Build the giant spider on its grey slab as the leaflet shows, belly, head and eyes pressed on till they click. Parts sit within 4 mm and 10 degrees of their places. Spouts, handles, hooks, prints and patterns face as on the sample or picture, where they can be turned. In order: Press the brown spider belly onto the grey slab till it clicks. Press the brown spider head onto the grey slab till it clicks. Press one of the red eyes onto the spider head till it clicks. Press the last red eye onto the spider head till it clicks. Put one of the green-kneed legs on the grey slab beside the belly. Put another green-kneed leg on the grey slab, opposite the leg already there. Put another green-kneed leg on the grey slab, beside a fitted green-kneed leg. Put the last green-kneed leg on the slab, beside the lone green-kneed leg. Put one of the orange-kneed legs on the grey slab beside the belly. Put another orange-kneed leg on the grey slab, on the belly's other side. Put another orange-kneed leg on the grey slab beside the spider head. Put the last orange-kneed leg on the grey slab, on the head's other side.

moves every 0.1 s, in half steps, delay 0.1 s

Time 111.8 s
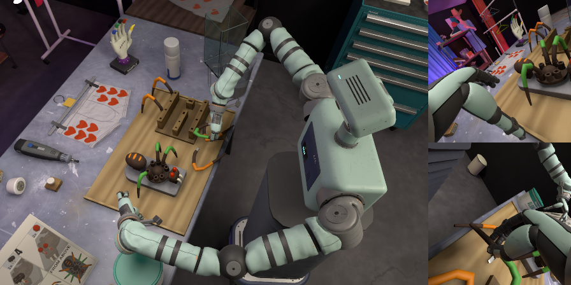C557 R510775439486599495488493401006t513528604i520546605m506547605e561697508 L443761357507592539560528425081t513510603i518411604m503410605e523730305

R461408478527468514500
R454420473532462520500
R450434470532458524500e453460455
R449448470531458530500
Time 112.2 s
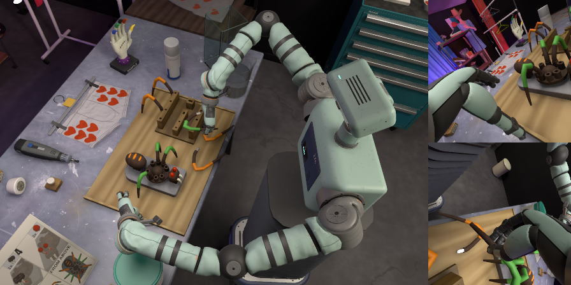C557 R502758435475596509510511401006t513528604i520546605m506547605e556686503 L443761357507592539560528425081t513510603i518411604m503410605e523730305

R449460470529458534500
R448468472526458537500
R445476473519460541500
R444482473514460544500
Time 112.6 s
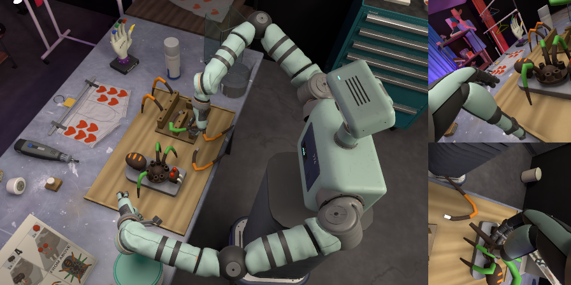C557 R487748428444581515536541416006t513528604i520546605m506547605e547681493 L443761357507592539560528425081t513510603i518411604m503410605e523731305

R441490474509462547500
R442494476503464547500e483524493
R452496479499470539500i499497499m499494497
R467498486498478529500
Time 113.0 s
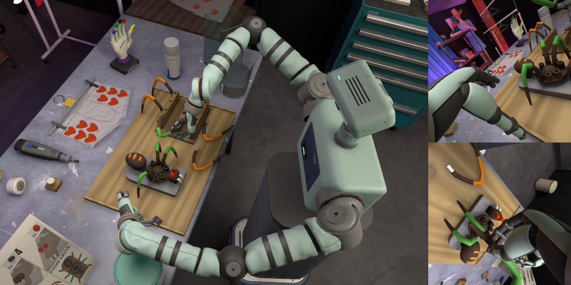C557 R473745422418557499541558430006t513528604i520546605m506547605e543684490 L443761357507592539560528425081t513510603i518411604m503410605e523731305

R483498493497488516500
hold
hold
hold
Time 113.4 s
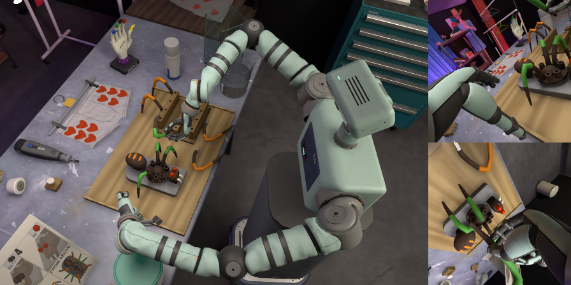C557 R469745420413549492541562432006t513528604i520546605m505547605e542687491 L443761357507592539560528425081t513510603i518411604m503410605e523731305

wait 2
Lm500501500
Li498500500m500513500
Li497500500m500540487
Li496500500m501546471
